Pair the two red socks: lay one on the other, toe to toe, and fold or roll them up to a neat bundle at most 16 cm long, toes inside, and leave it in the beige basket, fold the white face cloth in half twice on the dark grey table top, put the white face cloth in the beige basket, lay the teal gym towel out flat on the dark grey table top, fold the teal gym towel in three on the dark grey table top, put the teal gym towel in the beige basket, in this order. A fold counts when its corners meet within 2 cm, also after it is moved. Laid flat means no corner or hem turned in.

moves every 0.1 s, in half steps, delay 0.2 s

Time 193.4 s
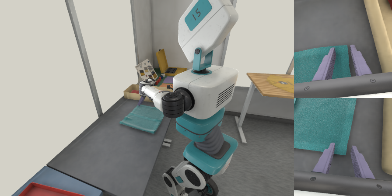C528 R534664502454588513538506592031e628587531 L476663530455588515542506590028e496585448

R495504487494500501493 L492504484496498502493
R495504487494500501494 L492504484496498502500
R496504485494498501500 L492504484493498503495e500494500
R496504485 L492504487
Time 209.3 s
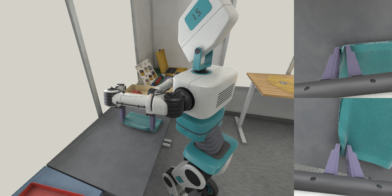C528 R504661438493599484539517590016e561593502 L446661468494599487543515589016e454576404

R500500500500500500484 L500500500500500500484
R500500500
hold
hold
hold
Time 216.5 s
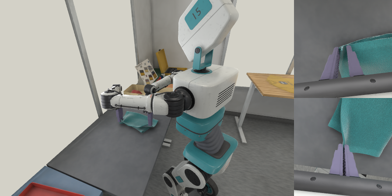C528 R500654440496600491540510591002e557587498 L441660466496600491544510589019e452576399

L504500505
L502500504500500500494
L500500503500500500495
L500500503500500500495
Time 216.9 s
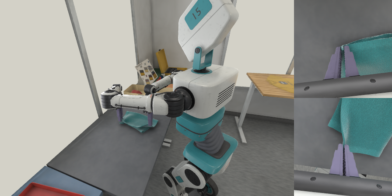C528 R500654440496600491540510591002e557587498 L441660466496600491544510589009e453576400

hold
hold
hold
L500500500500500500490
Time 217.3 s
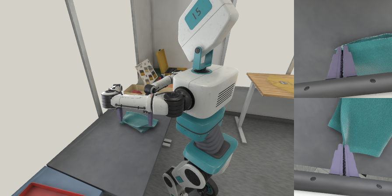C528 R500654440496600491540510591002e557587498 L441660467496600491544510589003e453576400

hold
hold
R509482509e499500502 L505476506e501482506
R518462520e512490521 L513448517
R524446532500500500500e520472534 L519428528
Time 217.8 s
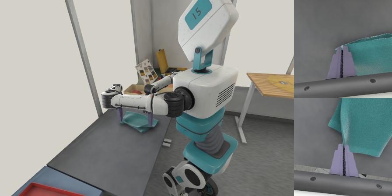C528 R500654440496600491540510591002e557587498 L441660467496600491544510589003e453576400

R530436541502500497500e521466532 L522422535503500500500
R531428549505500496500e524462532 L523414544505500496500
R532424558505500496500 L527410551508500496500
R536422563506500495500 L531412557507500497500
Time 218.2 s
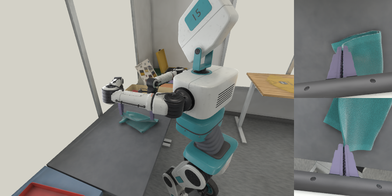C528 R505643446496600492540509591002e560582505 L445646472496600492544509590003e454569403

R535420564508500496500 L530410558507500497500
R535418562508500496500e536422526 L528408557510500497500
R533416560506500495500e543408523 L528408554511500498500e529462535
R529412555e546414518 L526408553513500502500e529456528
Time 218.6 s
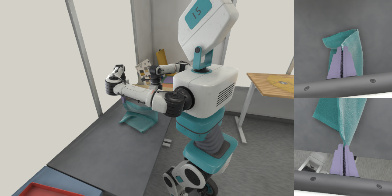C528 R512625460498600497540504592002e567573512 L451627484499600497544504590003e458561411

R526410553e549416511 L524408552517500504500e525454520
R524410552501500498500e551418504 L524410552519498504500
R523408551e550424499 L523408551519498504500
R524408549e551428494 L523410551518500506500
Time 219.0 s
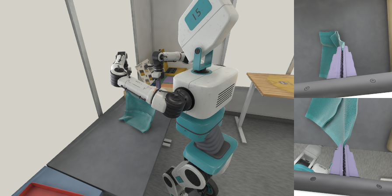C528 R519606472500600499540501592002e578553517 L457606496498600506544495590003e465553418

R526410550e551430487 L524410552518502506500
R524412552e551430480 L524410552518500506500
R523412551e545438475 L523412551520500507500
R521418547e537446475 L519420548520500510500
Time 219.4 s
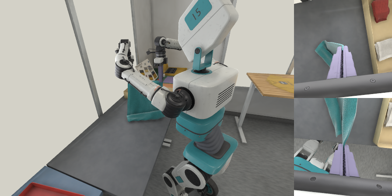C528 R524586483500600499540501592002e590537516 L462586507494598520544485588003e472544423

R520428544e531452473 L517428544521498512500
R517438542e525456471 L516436543521498515500
R515444538e520460468 L515442540520498517500
R513446537e514464466 L514446539520498517500
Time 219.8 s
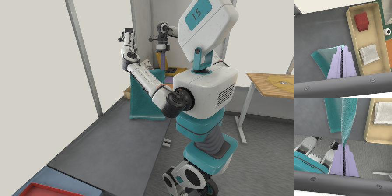C528 R529568494500600499540501592002e598525510 L467568517487593533545475586003e481537427

R515446538e508472471 L513446537518498516500
R515446538e503476472 L513446537517498517500
R515448538e499480474 L512448538517500517500
R513454534e492484477 L513452534518500516500
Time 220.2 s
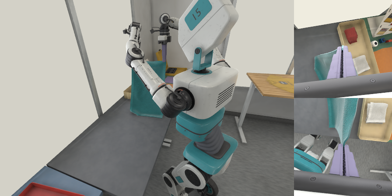C528 R532556502500600499540501592002e602517504 L470556526476586546547469583003e487532428

R509460529e493482468 L511458530515500513500
R506476516e494484474 L507474517509500509500
hold
hold
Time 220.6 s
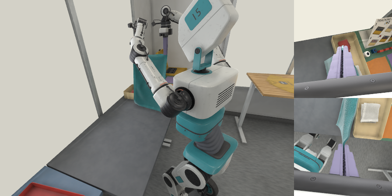C528 R535546509500600499540501592002e600513498 L473546533466576555550465579003e492529429

hold
hold
R500500500
hold
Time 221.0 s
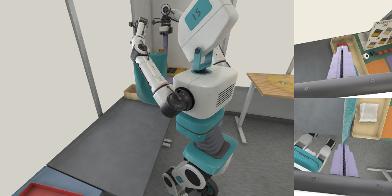C528 R535545510500600500540500592002e600512497 L473545534465575556551465579003e493528430

hold
hold
hold
hold
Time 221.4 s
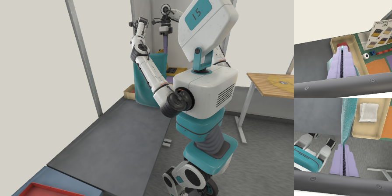C528 R535545510500600500540500592002e600512497 L473545534465575556551465579003e493528430

hold
hold
hold
hold
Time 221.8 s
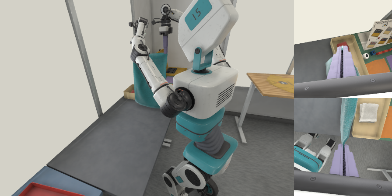C528 R535545510500600500540500592002e600512497 L473545534465575556551465579003e493528430

hold
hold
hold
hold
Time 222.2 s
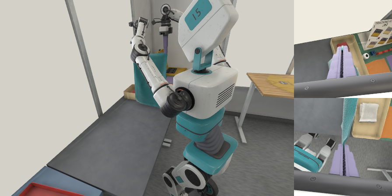C528 R535545510500600500540500592002e600512497 L473545534465575556551465579003e493528430

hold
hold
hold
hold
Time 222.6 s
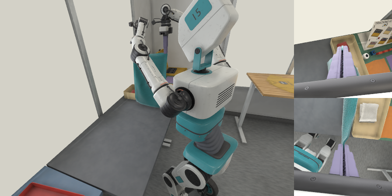C528 R535545510500600500540500592002e600512497 L473545534465575556551465579003e493528430

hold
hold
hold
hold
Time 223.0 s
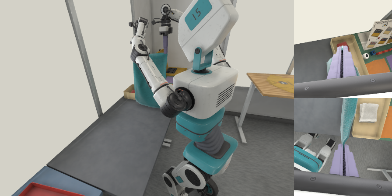C528 R535545510500600500540500592002e600512497 L473545534465575556551465579003e493528430

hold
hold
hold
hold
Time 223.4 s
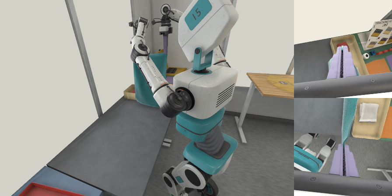C528 R535545510500600500540500592002e600512497 L473545534465575556551465579003e493528430

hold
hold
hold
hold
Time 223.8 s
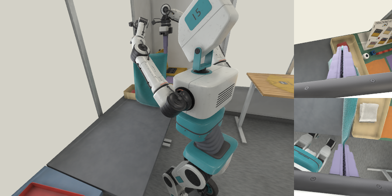C528 R535545510500600500540500592002e600512497 L473545534465575556551465579003e493528430

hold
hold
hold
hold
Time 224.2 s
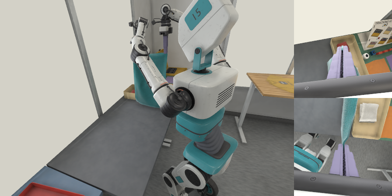C528 R535545510500600500540500592002e600512497 L473545534465575556551465579003e493528430

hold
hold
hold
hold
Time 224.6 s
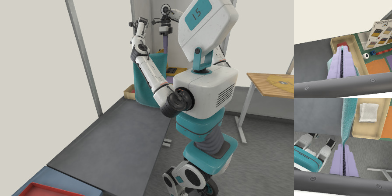C528 R535545510500600500540500592002e600512497 L473545534465575556551465579003e493528430

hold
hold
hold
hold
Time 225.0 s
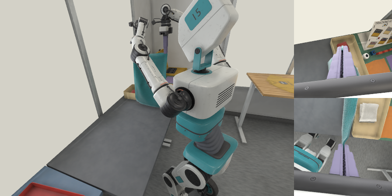C528 R535545510500600500540500592002e600512497 L473545534465575556551465579003e493528430

R492512477 L491512479493502493500
R482524453 L481524454485502487500
R475536438 L475536438480500483500
R474546433 L474548433476500485500
R475558433 L475560433472498487500
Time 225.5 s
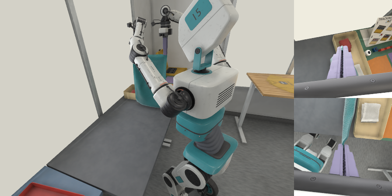C528 R534547505500600500540500592002e601512496 L471547529469580552550467580003e490529428

R475566433 L475566433469498488500
R475568433e493496490 L473570431470498491500
R473568431499500502500 L473570431471498492500
R473568431 L476570431475498490500
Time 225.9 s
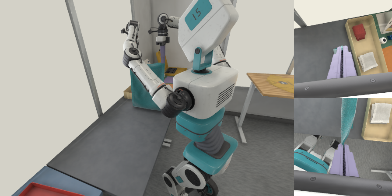C528 R528560490501600500540500592002e600512496 L466559515477591535546479586003e482532424

R475570433498500503500 L475570433481500489500e454524462
R476570434497500505500 L473570431485500490500e449524454
R476570434497500505500 L475570433488500489500e449530451
R473570434497500505500 L476570434488500489500
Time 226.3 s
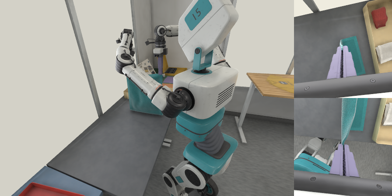C528 R522575476500600500540501592002e596512493 L460575500484597518545491589003e472538418

R473570434497500505500 L475570433487500488500
R473570434497500505500 L475570433487500488500
R475570435497500505500 L476570434487500491500
R475568435494500505500e460510476 L475570435489500492500
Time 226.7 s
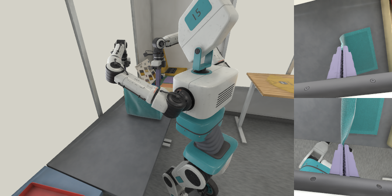C528 R516593459496600497540504591002e586513489 L454593483493599508544496590003e459548404

R477566437493500507500 L475568435490500493500
R477564439490500507500 L477564439493500495500
R478562442486500510500 L478562442497500498500e481528447
R478558445483500510500 L478560445498500499500e485522445
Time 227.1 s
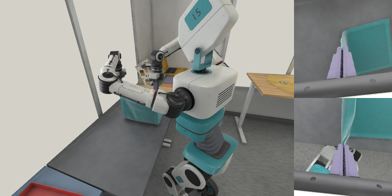C528 R511606447493600493540509591002e579515485 L449606470499600502544499590003e455554396

R480556446483498510500 L480556446
R482550453486498510500 L482548453
R487540463488500506500 L485540462
R492520480 L492522480
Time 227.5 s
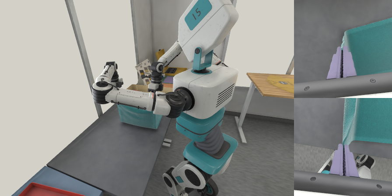C528 R506621433486597481538523589002e570522484 L444621457500600501544500590003e451561381

R496506495498500503500
L500498500
L500498500
hold
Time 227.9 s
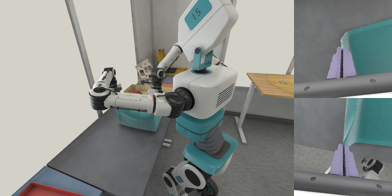C528 R504625429483596477538528588002e569523483 L442625453500600500544500590003e450562378

hold
hold
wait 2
R505524513503496500500 L503524510498492499500
R509550529506490499500 L505550521498484499500
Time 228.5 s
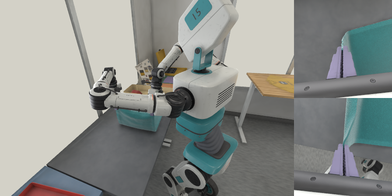C528 R504625429483596477538528588002e569523483 L442625453500600500544500590003e450562378

R513566544510488497500 L507566535499482502500
R516566556513490495500e484530516 L512568548500486503500
R523562568519494491500e483528513 L520562561502492501500e506518561
R526556577522498486500e485528511 L524556573e510516569
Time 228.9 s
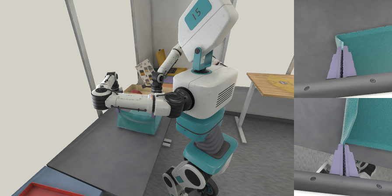C528 R507636436486597482532522592002e567526485 L444635459500600499534501594003e450565383

R525550579523500485500e484534518 L524548576504498498500e513520568
R524544576520500485500e487540528 L522544572507498497500e514522559
R521534564517500487500e492538529 L519534563508500499500
R519528553514500490500e495532524 L517530549506500499500
